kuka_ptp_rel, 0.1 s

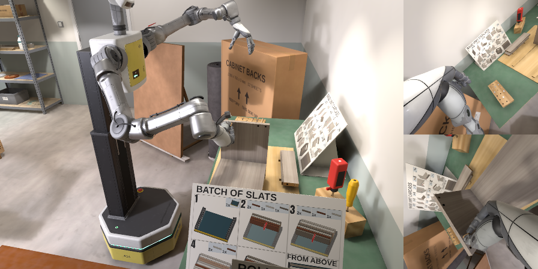R joints 31 46 7 78 96 -92 89, 677 -384 1007, 4 100 1, 42 -1 -91, 0, tips 17 41 134, 18 61 135, 7 48 70, -11 46 62. L joints 92 77 -72 110 90 -73 46, 650 282 1186, -17 0 -99, -97 18 17, 104, tips 9 10 133, 25 -112 134, 7 -113 135, -11 -114 132. Torso joints 860. Base. Camera 803 -1433 1509, -20 87 -45, 98 21 -3

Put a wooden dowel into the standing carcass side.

R: SET_thumb({thumb_x 1.0, thumb_y -5.4, thumb_z 1.1})
R: SET_index({index_x 0.1, index_y 2.7, index_z 0.7})
